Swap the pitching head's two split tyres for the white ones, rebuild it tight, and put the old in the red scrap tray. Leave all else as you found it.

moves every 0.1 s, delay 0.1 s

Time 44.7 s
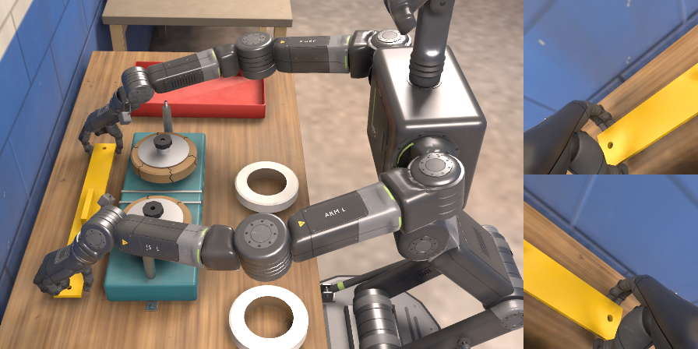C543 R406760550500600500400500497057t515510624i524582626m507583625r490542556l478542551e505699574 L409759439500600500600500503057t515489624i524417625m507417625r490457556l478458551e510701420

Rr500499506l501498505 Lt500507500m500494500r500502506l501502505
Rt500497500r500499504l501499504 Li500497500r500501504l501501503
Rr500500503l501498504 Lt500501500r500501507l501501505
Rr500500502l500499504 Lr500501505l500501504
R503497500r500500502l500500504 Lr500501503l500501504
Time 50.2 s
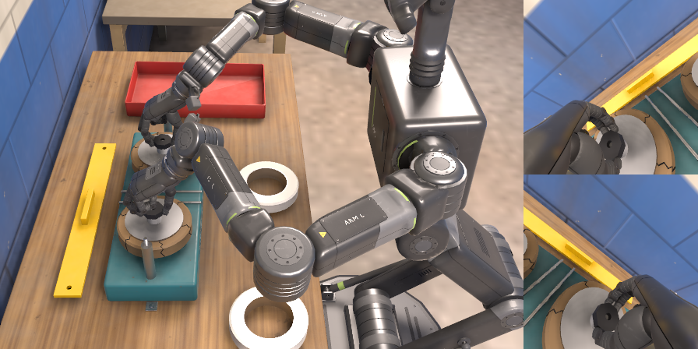C543 R450729525501600500402501480034t518523624i524572625m506571625r490540561l479539555e514680599 L451729468500600500598500520033t514477624i524429625m506428625r490460561l479460555e515689404

R502498498500452501500 L501498499500452500500
R501498499500456500500t502525493i498486497m500487496l500500499 L501499500500456500500t502474492i498514496m500513495l500500499e483494538
R501498500499471500500t503509498i499496499m500495498r500500501 L501499500500471500500t499491498i499505499m500504499r500500501
Rt503500500i500501500m501500500l500500501 Lt498501500i500499500m500499500l500500501
Rt502499500i500502500m500501500 Lt500501500m500499500
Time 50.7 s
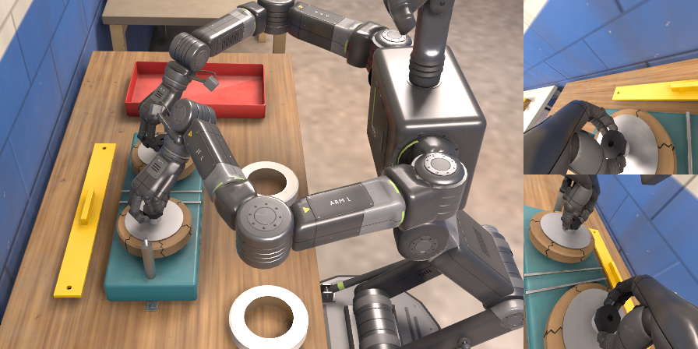C543 R450729525500600499429500430036t514521624i524573625m506573625r491540560l479539554e516683603 L451729468500600500571500571036t516479624i524428625m506428625r490460560l479460554e509688417

R502499499501499500500t501499500i500502500m500502500 L502499499500500499500t500501500i500498500m500498500
R502499499t500499500i500502500m500502500 Lt500502500i500498500m500498500
Rt500495500i500505500m500504500r500500501l500500501 Lt500506500i500495500m500495500r500500501l501500501
Ri500504500m501504500r500500502l500500502 Lt500505500i500495500r500500502l501501502
Rt500497500i500501500 Lt499502500i499497500m500498500r500499503l500501504
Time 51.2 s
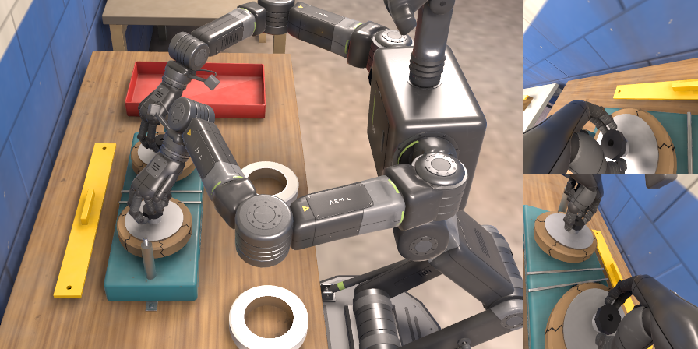C543 R450729525500600500429500429046t515517624i524578625m506578625r491540561l478539556e516683603 L452729468500600500571499571047t516484624i524422625m506422625r490460562l479461555e509688417

Rm501500500r500500502l500500502 Li499500500r500499503
Rm500499500r500500502 Lr500500502l500500502
Rr500500502l500500502 Li500501500r500500502l500500501
Rr500500502
Rl501500502 L501499499l500500501
Rr499501502
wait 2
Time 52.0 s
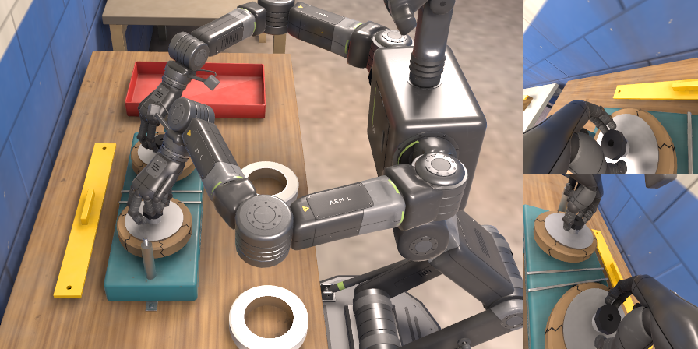C543 R450729525500600500429500429047t515516624i524577625m507578625r490540566l479539560e516683603 L452729468501600500571499571047t515484624i524422625m506422625r490459566l478461560e509688417

R505499487 L505499487
R506498479 L505499479
R492498493 L491499494
R476498520t500501500e500501499 L475498520t500499500e489495531
R483499535e508501511 L483498535t502497500e488494536
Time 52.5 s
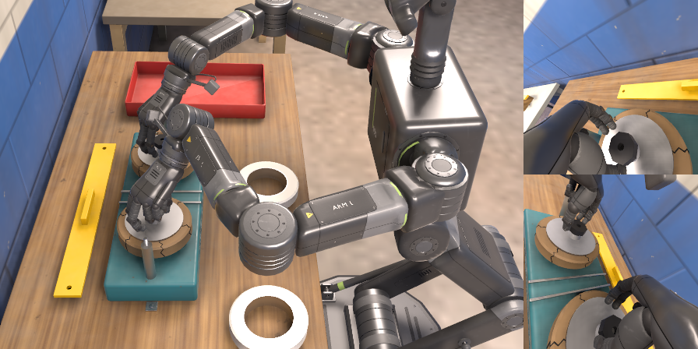C543 R448729523501600501429501429052t519511624i524577625m506578625r490540566l479539560e515683600 L449729466501600501571499570053t510490624i524422625m506422625r490459566l478461560e509688418

R502500531t495506500e514500519 L503498529t506492501e493495521
R527500501e511499516 L528499502t503496500e504490487
R538498473t500501500e503496504 L537497474t501499500e512481463
R524497461 L523498461t500501500m500504499e514482462
R502498470i500492500 L501499471i499504500m500508499
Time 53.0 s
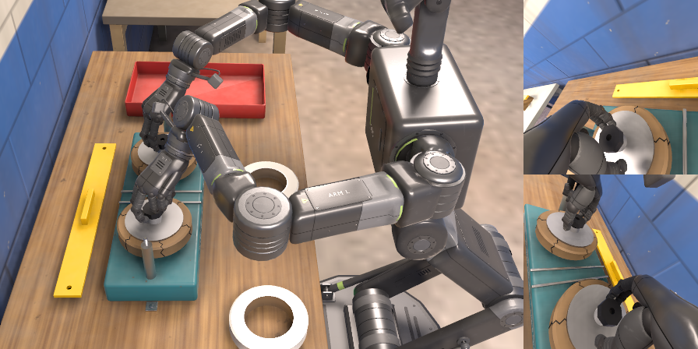C543 R454729522500600500429500430048t515517624i524578625m506580626r490540566l479539560e517682604 L456729465500600500571500571047t516483624i524420626m506421625r490459566l478461560e511681412

R474498500i500498500m500496499 L475498501m500502500
R464501527m500499500 L464500527i500501500
R480500537i500501500 L480500536
R503500529t493506500 L503500528t506494500
R529499499t498503500 L528499500t502497500e504498487
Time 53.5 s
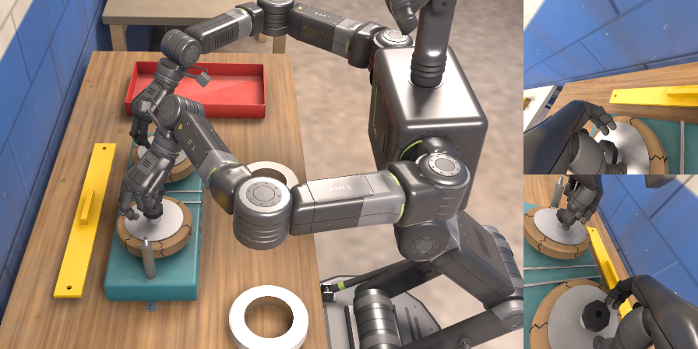C543 R446730530501600500429501430046t515516624i524577625m506577625r490540566l479539560e517684603 L448730473501600500571499570046t515485625i524423626m506423625r490459566l478461560e507682423

R538496473500500501500t500501500 L538497473t500499500e513491463
R525497461 L524497460e514487463
R502498469i500492499 L501498471m499507499e508491482
R475498500t500499500i500498500 L475498501e494497516
R463500527 L464500527m500500499e486499539
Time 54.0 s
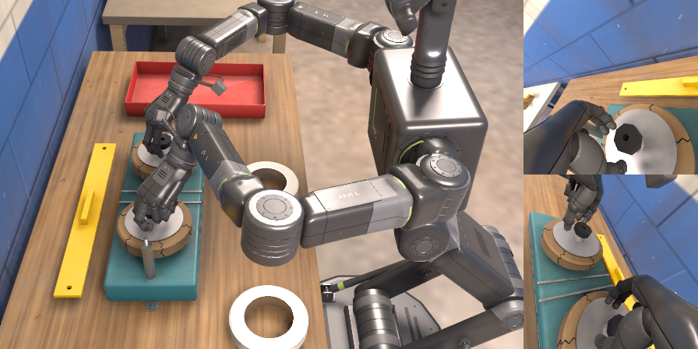C543 R451728520500600501429500430045t515517624i524577625m506578626r490540566l479539560e515683600 L452728463500600501571499571046t515484625i524423626m506423625r490459566l478461560e511678413

R479501537 L480501536m500499500e487500538
R503501529t494506500 L503500527t506494500
R529499499 L529499499
R539496472t500501500 L538497473
R525497461e491494487 L523498461m499504499
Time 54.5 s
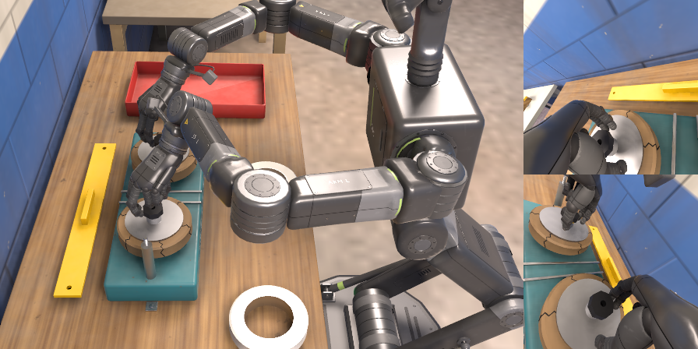C543 R451729527500600500428500430051t514517625i523584626m506581626r490540566l479539560e518683605 L453729470500600500571500570050t515483624i525419626m507417626r490459566l478461560e509678417

R502497469i500492499 L501498471m499507499
R474498500i500498500m500497499 L475498500m500502500
R463501526i500501500 L464500527
R479501537i500501500 L480501537
R503501530 L503500528
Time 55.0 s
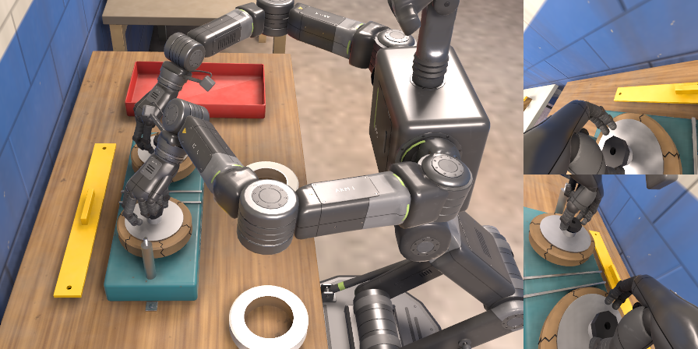C543 R445729527500600500429501430048t517514625i524577625m506577625r490540566l479539560e515683601 L447729471501600500571499570047t514486624i524423626m506423625r490459566l478461560e508679422

R529499500 L528499499e504497487
R539496473 L538496473e512495464
R524496461e492494489 L523498462
R502497469i501491500 L501499471m498507498
R475498500i500498500 L475498500m500501499
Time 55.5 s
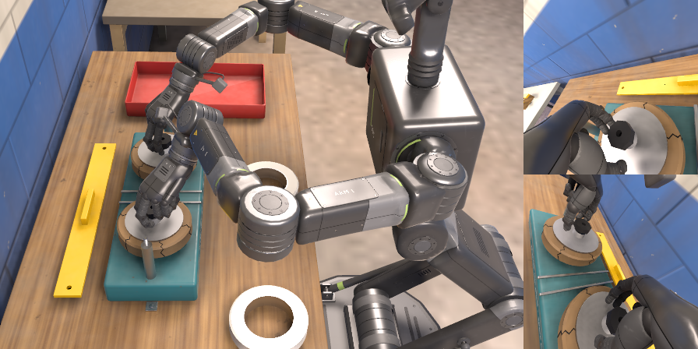C543 R454728520500600500429500430046t515516625i524577625m506578625r490540566l479539560e516682602 L455729463500600501571500571045t515483624i524422626m506423625r490459566l478461560e511678411

R464501526 L464500526
R479501537i500501500 L479500537
R503501529 L503500528
R529499499 L529499500
R539496472e503494504 L539497473e513497463
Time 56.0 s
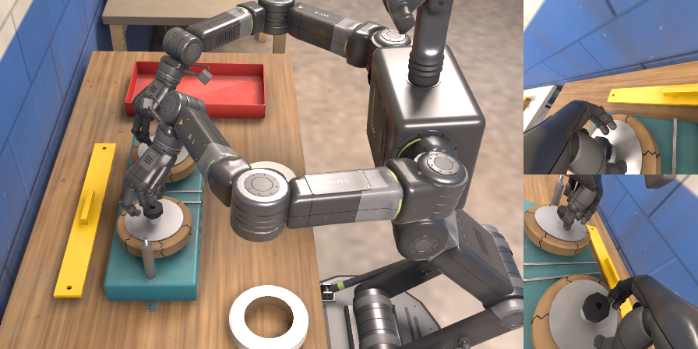C543 R448729531500600500429500430048t515516625i523581626m506577625r490540566l479539560e518684605 L450729474500600500571500570047t515484624i524423626m508419625r490459566l478461560e508679421

R525497461e491494488 L523498461e514497463
R502498470i500492500 L501498471m498508499
R474498500i500498500 L475498500m499502500
R463500526 L464499527
R479501537i500501500 L479501537m500499501
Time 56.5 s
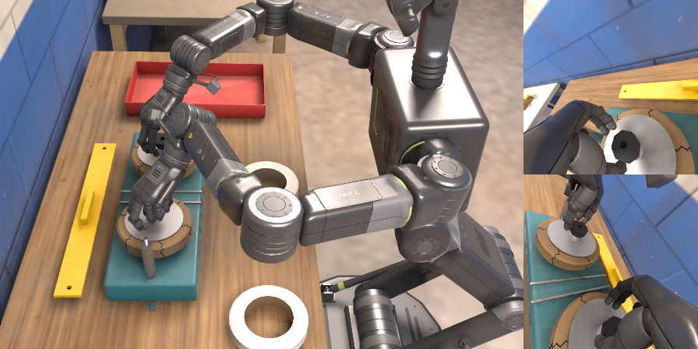C543 R448728523501600501429501430051t521511625i524577625m506577625r490540566l479539560e515683600 L449728466501600501571499570051t509489624i524423626m506423625r490459566l478461560e509678418

R501501530 L501500529
R517499503 L516499503
R518496481 L517497481e506495481
R511496477 L510498477m500501499e506495482
R506498486i501497500 L506499487e503500491
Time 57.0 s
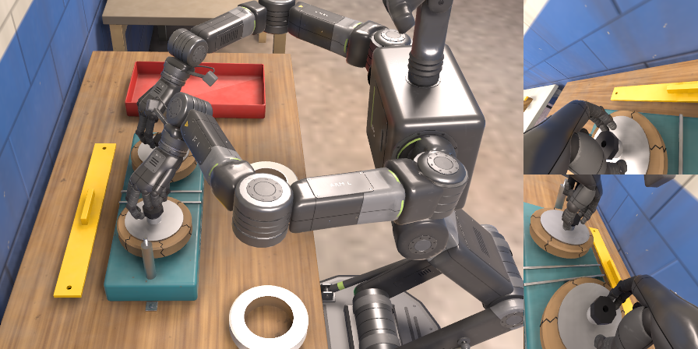C543 R450729525500600500429500430047t515516625i523579626m506577625r490540566l479539560e516683603 L451729468500600500571500571046t515483624i524423626m506422626r490459566l478461560e509677417

Le500501500
R500500502
hold
hold
hold
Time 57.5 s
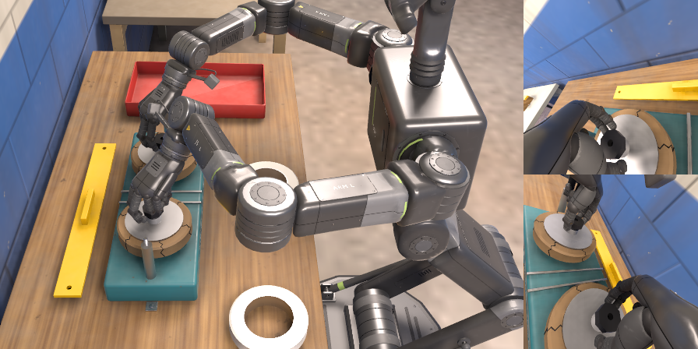C543 R450729525500600500429500430046t515516625i524577626m506577625r490540566l479539560e516683603 L451729468501600500571499571045t515483624i524423626m506423625r490459566l478461560e509677417

R502498497
hold
hold
hold
R505498487 L505499487
R505498479 L505499479
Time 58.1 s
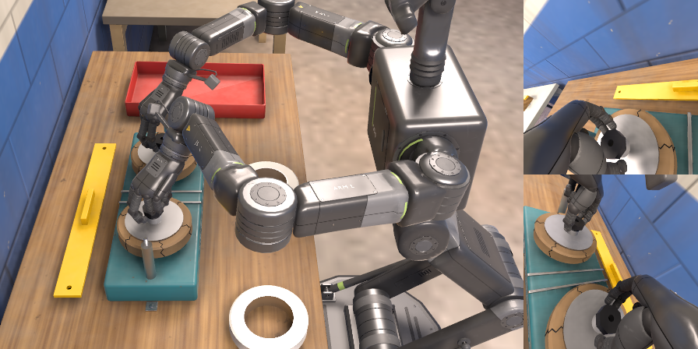C543 R450729525500600500429500430046t515516625i524577626m506577625r490540566l479539560e516683602 L452729468501600500571499571045t515483624i524423626m506423625r490459566l478461560e510678416

R491498493e494498491 L491499494
R475499520e499500499 L475499520t499500500
R483499534 L483499533
R503500530t494507499 L503499528t505492500
R528499501 L528499501
